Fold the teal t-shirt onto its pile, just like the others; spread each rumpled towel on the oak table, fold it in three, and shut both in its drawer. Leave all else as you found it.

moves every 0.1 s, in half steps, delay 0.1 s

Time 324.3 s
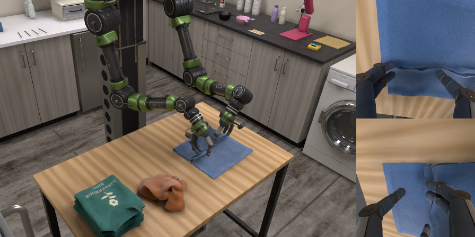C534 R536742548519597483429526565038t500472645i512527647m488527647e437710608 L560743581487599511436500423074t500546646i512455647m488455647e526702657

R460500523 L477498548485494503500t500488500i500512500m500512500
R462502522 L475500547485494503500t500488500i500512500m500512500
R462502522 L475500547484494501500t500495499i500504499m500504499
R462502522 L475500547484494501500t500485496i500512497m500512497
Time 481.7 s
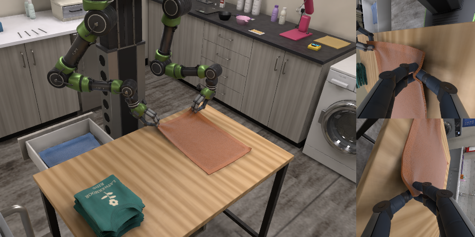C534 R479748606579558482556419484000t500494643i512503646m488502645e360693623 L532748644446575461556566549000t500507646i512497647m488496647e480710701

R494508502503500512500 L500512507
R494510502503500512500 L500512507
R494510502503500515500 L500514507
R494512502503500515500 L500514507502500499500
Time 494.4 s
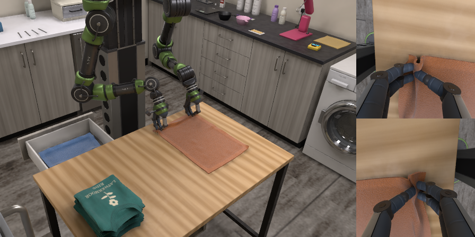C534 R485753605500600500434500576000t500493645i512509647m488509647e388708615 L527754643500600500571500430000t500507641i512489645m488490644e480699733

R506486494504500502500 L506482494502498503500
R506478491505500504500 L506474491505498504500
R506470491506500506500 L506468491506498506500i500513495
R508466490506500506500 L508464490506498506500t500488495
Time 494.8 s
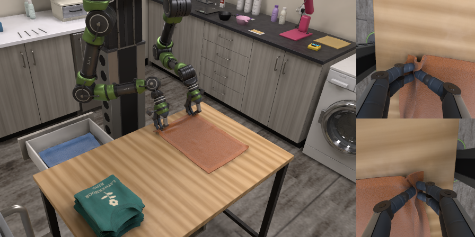C534 R486751605498600502434498575000t500493645i512509647m488509647e390708616 L528752642499600501572502430000t500507641i512489645m488491644e480700732

R510464489507500507500 L510462489507500507500
R510466486507500507500 L511462488509500506500m500511495
R514466484507500507500 L512464485509500506500t500488494i500514494m500512495
R515466483507500507500 L515464483509498506500
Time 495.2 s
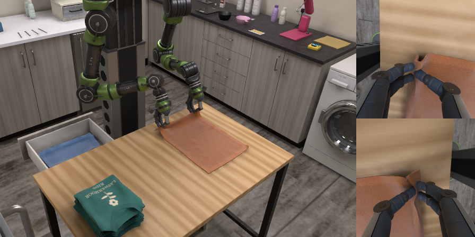C534 R487746603495600505435493575000t500493645i512509647m488509647e395710617 L529746640495600505572507431000t500506642i512489646m488491645e481703726

R517464482507500507500 L517464482509498506500
R516466480510500508500 L518466479510498508500
R518468479510500508500 L518468479510498508500t500487494
R520472475510500508500 L520472475510498508500
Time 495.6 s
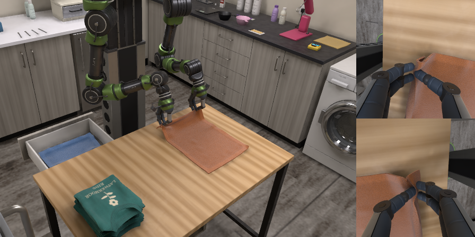C534 R489741600491599510435487575000t500493645i512509647m488509647e402711618 L532740638492599510572513432000t500506642i512489646m488491645e485707717

R522476474507500507500 L522474474510498508500
R524480470507500507500 L525480472507498507500
R525484469507500507500 L527484471507500507500
R527490468507502507500 L527490468509500506500
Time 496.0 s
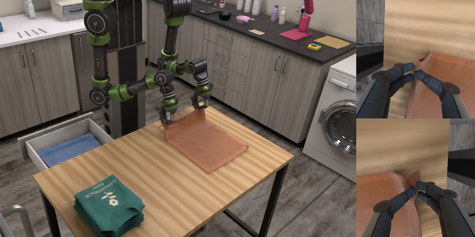C534 R493737596487598515436480574000t500493645i512509647m488509647e411712617 L535736634487598514572519433000t500506642i512489646m488490645e490710706

R529496467508500509500 L529496467509498506500
R531502466510500508500 L529502464510498508500
R531508463510500508500 L531508463510498508500
R531514463509500506500 L533512462509498506500
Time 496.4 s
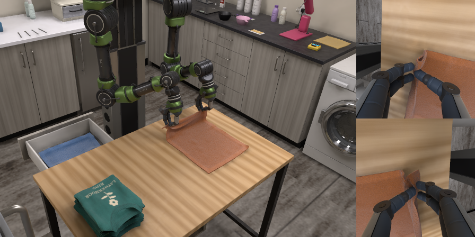C534 R497736591482597519437474573000t500493645i512509647m488509647e420712615 L540736628483597519572525435000t500506642i512489646m488490645e495712696

R531518463507500507500 L531516463509498506500
R531522463507500507500 L532520465507498507500
R529524464506502506500 L531524466507498507500
R529526467506500506500 L529528467506500506500
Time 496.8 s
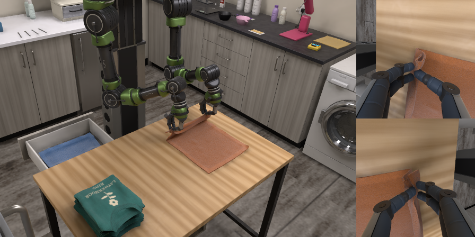C534 R503738585478595524438468572000t500493645i512509647m488509647e428712612 L545738622479595524571532437000t500506642i512489646m488490645e501712687

R527530468506500506500 L525530469507500503500
R525530472505500504500 L524530470507500503500
R522530474505500504500 L522530474505498504500
R518528476504500502500 L519528478505498504500
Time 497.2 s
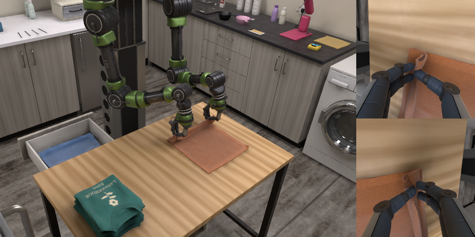C534 R507743580475593527439463570000t500493645i512509647m488509647e434711609 L549743617476593527570536439000t500506642i512489646m488490645e505712681

R516526480504500502500 L516526480
R514522484504500502500 L514522484504500502500
R510518489 L511518488
R506512491 L507512493
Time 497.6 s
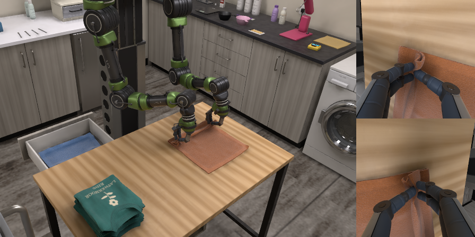C534 R510747577473592530440460569000t500493645i512509647m488509647e438710607 L552747614474592530570539440000t500506642i512489646m488490645e508711677

hold
hold
hold
hold
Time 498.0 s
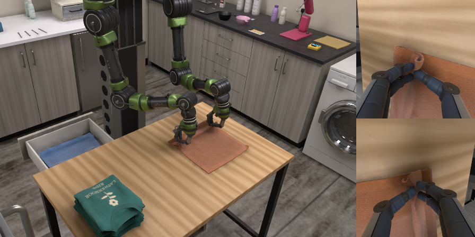C534 R511749575473591530440460569000t500493645i512509647m488509647e439709606 L553749613473592530569540440000t500506642i512489646m488490645e509711676

hold
R498498501496500498500t500530480i500474486 L498498501496498498500t500488494
R498496501494500494500t500520488i500484491m500484491 L498498501494498494500t500495497i500508496m500506497
R497496502490502492500t500498497i500502497m500502497 L497498502489500490500t500509502i500496499m500494500
R497496502488502489500t500483501i500515500m500514500 L497498502488500489500t500519504i500487501m500486502
R495496503485500488500t500480501i500517500m500516500 L497498502485500488500t500521504i500485501m500484501
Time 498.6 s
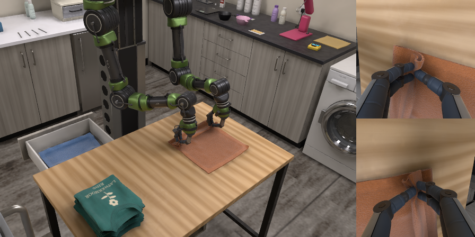C534 R511749575475593528439463570000t500493644i512509646m488510646e437710607 L554749613475593528571537440001t500507642i512489645m488489645e508711677

R496498505485500488500t500480502i500516501m500516501 L497496502485500488500m500488501
R496500505484500486500t500491501i500508501m500508501 L496498505485500488500t500506500i500494500
R498498504484500486500t500498500i500502500m500502500 L496498505484500486500t500501500
R496500505483500485500 L494500506483500485500
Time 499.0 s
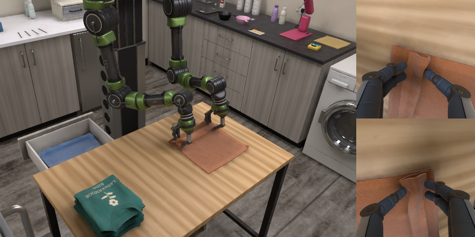C534 R511749576482596520438472573036t500472645i512526646m488526646e433711610 L553749613482596520573527437035t500527645i512475646m488475646e504712682

R494498506482500483500i500499500m500499500 L494500506482500483500
R493502507481500481500t500501500 L495500508481500481500
R493502507481500481500 L494502509479500482500
R493502507479500482500 L494502509479500482500
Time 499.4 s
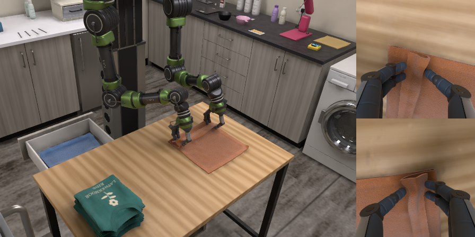C534 R511749576490599511436485575035t500473645i512525646m488525647e426712613 L553749614490599511575515435035t500526645i512474646m488474646e500712689

R493504507479500482500 L495504510479500482500
R494504506483500485500 L497504509483500485500
R493504504487500487500 L495502508487500487500
L496502505492500491500
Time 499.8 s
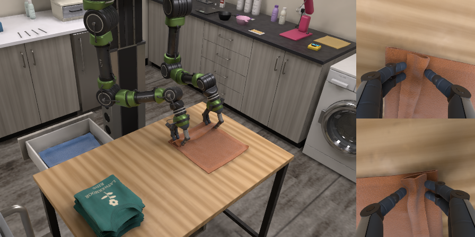C534 R510750577499600500435499576034t500474645i512525647m488525647e419712616 L553749615499600500575501434035t500526645i512474646m488474646e495712697

R497500502495500496500
hold
hold
hold
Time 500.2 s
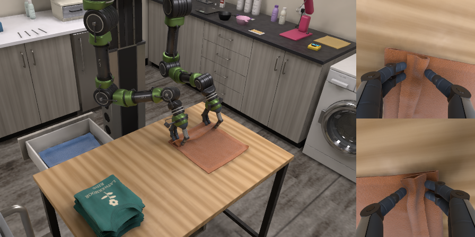C534 R510750577503600497435504576034t500474645i512525647m488525647e416712617 L552750615503600497575495434035t500526645i512474646m488474646e493712700

R496500505498500497500 L496500505496500498500
R493502507494500494500 L494500506492500495500
R493502507490500492500 L494502509490500492500
R493502507488500489500 L493502507489500490500
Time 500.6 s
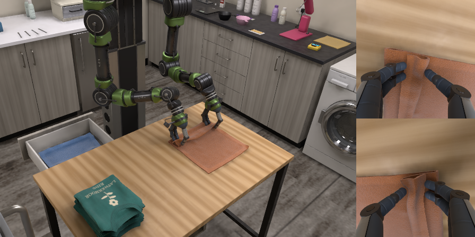C534 R509750577504600495435507576034t500474645i512525647m488525647e415712617 L552750615504600494575493435035t500526645i512474646m488474646e492711701

R497500502488498489500 L497502502489502490500
R502500499492500491500 L501500497490502492500
R508498490493500493500 L508498490491500494500
R515498486494500494500 L512498485494500494500
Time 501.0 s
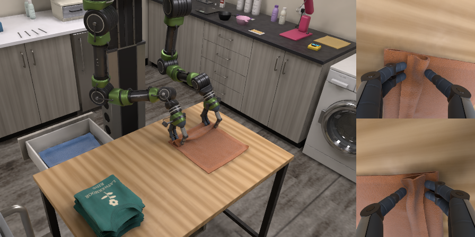C534 R509750577510599489436515575034t500474645i512525647m488525647e410712618 L552750615509599489574486435035t500526645i512474646m488474646e490711706

R517498482 L515498483m500501500
R517496482 L517496482
R516494480 L519494481499500498500m500501501
R516494480 L518494479
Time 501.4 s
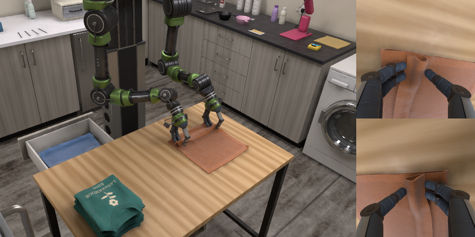C534 R512750575512598487436517575034t500474645i512525647m488525647e412712618 L555750613511599487574483435035t500526645i512474646m488475646e490711704

R518496479 L518496479
R518498479 L518496479
R518498479 L518498479
R518498479 L518498479
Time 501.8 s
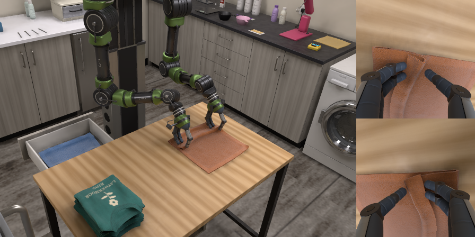C534 R515750571512598487436517575034t500474645i512525647m488525647e415712617 L558750609511598487574483435034t500526645i512474646m488475647e493712700

R519498478 L519498478
R519498478 L519498478m500500499
R519498478 L519498478
R519498478 L519498478
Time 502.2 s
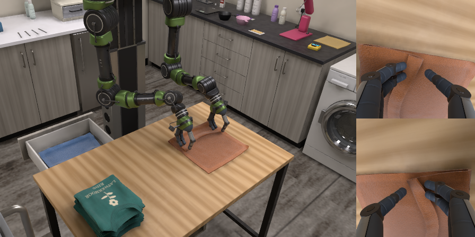C534 R518749568512599487436517575034t500474645i512525647m488525647e419712615 L561749605511598487574483435034t500526645i512474646m488475647e495712696

R518498479 L519500478
R518500479 L519498478
R518500479 L518500479
R519500478 L518498479
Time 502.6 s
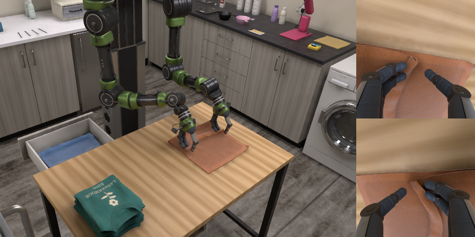C534 R521749564512598487436517575034t500474645i512525647m488525647e423712614 L564750602511598487574483435035t500526645i512474646m488475646e498712692

R519498478 L518498479
R519498478 L519498478
R518498479 L519498478
R518498479 L518498479
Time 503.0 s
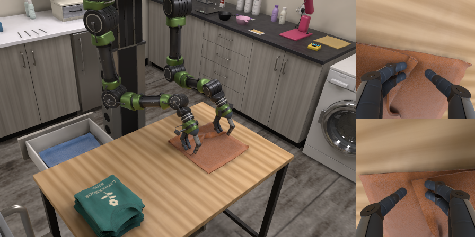C534 R524750560512599487436517575034t500474645i512525647m488525647e427712612 L567749598511598487574483435035t500526645i512474646m488475646e500712688

R515498483 L515498483
R510498486 L511498488
R506498491 L507498493
L502498496m500501500
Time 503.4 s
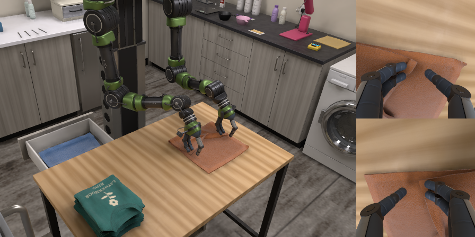C534 R527750558512598487436517575034t500474645i512525647m488525647e430711611 L570749596511598487574483435035t500526645i512474646m488475646e502712685

Lm500501501
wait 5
R497498502
Lm500500499
hold
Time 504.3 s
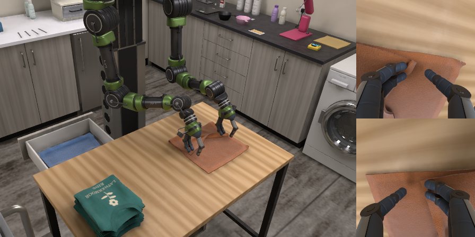C534 R527749557512598487436517575034t500474645i512525647m488525647e431711610 L570749595511598487574483435034t500526645i512474646m488475647e503712684

Lm500499499
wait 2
L502502499510500508500
L501504497518502517500
L502506496526504522500
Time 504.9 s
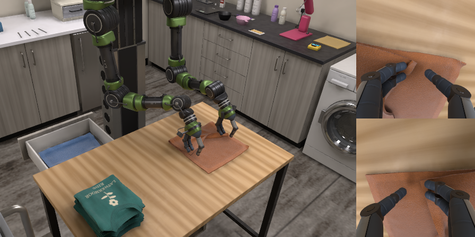C534 R527749557512598487436517575034t500474645i512525647m488525647e430711611 L570750595511599488574484435035t500526645i512474646m488475646e503712684

L501508494528504525500
L502508496531504525500
L501506497529504527500
L499504498522504519500m500500501
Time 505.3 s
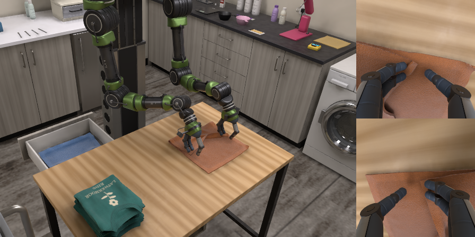C534 R527749557512598487436517575034t500474645i512525647m488525647e430711611 L570751595498600502574503433035t500526645i512474646m488475646e510711675

hold
hold
hold
hold
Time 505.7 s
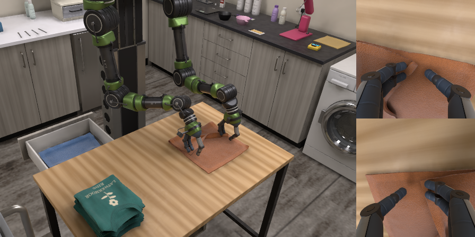C534 R527749557512598487436517575034t500474645i512525647m488525647e430711611 L570752595490599511572515432034t500526645i512474646m488475647e514709669

hold
hold
L498498504501500502500t500495500i500504500m500506500
L494498506504498502500
L493498507505498504500t500495500i500504500
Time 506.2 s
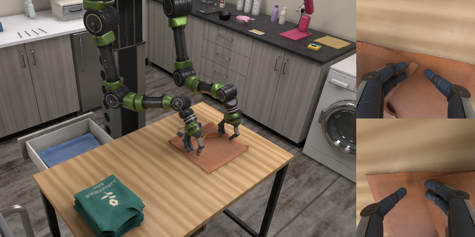C534 R527749557512598487436517575034t500474645i512525647m488525647e430711611 L570752595489599512572516432031t500524645i512476646m488477647e514709669

L493500507506500506500t500495500i500504500m500506499
L492500505510500508500t500495500i500504500m500506499
L494500506511500510500t500495500i500504500m500505500
L493498504512500511500t500495500i500504500m500504500
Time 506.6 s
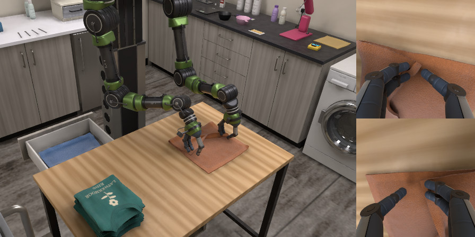C534 R527749557512598487436517575034t500474645i512525647m488525647e430711611 L569752596486598516571521433019t500518645i512480646m488484646e515709668

L494498506512500511500t500495500i500504500m500504500
L494500506515500512500t500495500i500504500m500505500
L494500506515500512500t500495500i500504500
L493500504516500514500t500495500i500504500m500504500
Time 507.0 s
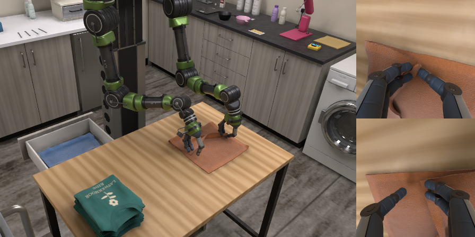C534 R527749557512598487436517575034t500474645i512525647m488525647e430711611 L568752597480595523570530435009t500513645i512485646m488488646e517707665

L493498504516500514500t500495500i500504500m500505500
Lt500495500i500504500
L496498505506500506500t500494500i500505500m500505500
Lt500493499i500505500m500506500
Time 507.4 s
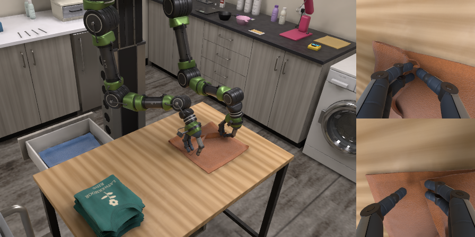C534 R527749557512598487436517575034t500474645i512525647m488525647e430711611 L567752597473592530568540438003t500509646i512487647m488492647e520706661

Lt500498499i500506500
L498500501i500507499m500508499
Li500508498
Li500508498
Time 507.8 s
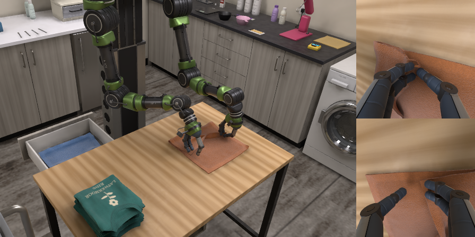C534 R527749557512598487436517575034t500474645i512525647m488525647e430711611 L567752598473591530567541438002t500511647i512490648m488494648e520706661

Li500508499m500504498
Lt500492497i500505498m500507497
Lt500483493i500511495m500514494
Lt500476487i500516491m500520490
L498498501t500474486i500519490m500521489
L498494501501500502500m500521489
L498490504
